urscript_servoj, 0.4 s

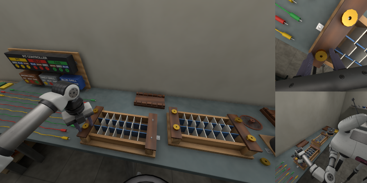R joints -112 95 79 120 80 98 124, 495 325 952, 0 0 -100, 73 -68 0, 44. Torso joints 606. Base. Camera 254 16 1409, 77 15 -63, 19 -98 0
servoj([-1.9537, 1.6511, 1.3712, 2.0881, 1.4018, 1.7057, 2.1684])
rq_move(153)
set_torso([0.606])
set_base([0.000, 0.000, 0.0000])

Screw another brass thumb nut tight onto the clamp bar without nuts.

servoj([-1.9524, 1.6647, 1.3494, 2.0805, 1.3799, 1.7183, 2.1744])
set_base([0.000, 0.000, -0.0001])
